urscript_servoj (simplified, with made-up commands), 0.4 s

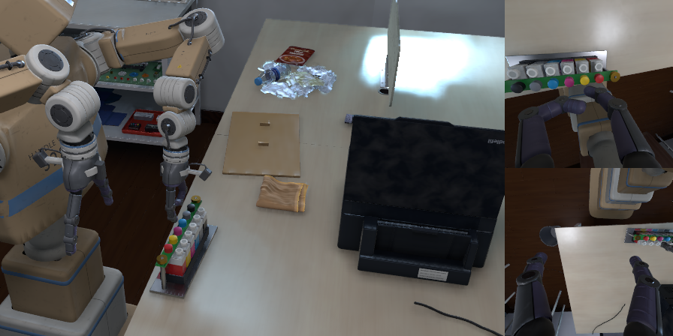R joints 153 36 -112 126 -76 49 86, 280 -250 385, 0 0 -100, 0 100 0, 126, tips 0 -74 146, 0 74 147. L joints 109 12 -110 116 -56 5 -76, 313 64 172, 0 -20 -98, 1 -98 20, 0, tips 0 0 147, 0 -12 109. Torso joints 502. Base. Camera 777 -1050 1094, -20 81 -55, 97 25 2
right: servoj([2.6617, 0.6365, -1.9517, 2.1909, -1.3223, 0.8504, 1.4953])
right: rq_move(0)
right: set_thumb([0.000, -0.074, 0.146])
right: set_index([0.000, 0.074, 0.147])
left: servoj([1.8960, 0.2129, -1.9277, 2.0270, -0.9826, 0.0904, -1.3225])
left: rq_move(255)
left: set_thumb([0.000, 0.000, 0.147])
left: set_index([0.000, -0.012, 0.109])
set_torso([0.502])
set_base([0.000, 0.000, 0.0000])

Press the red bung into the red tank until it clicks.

right: servoj([2.6611, 0.6363, -1.9524, 2.1900, -1.3223, 0.8497, 1.4945])
left: servoj([2.0625, 0.1854, -1.9062, 2.0091, -1.1462, 0.3150, -1.3184])
left: set_thumb([0.000, 0.001, 0.147])
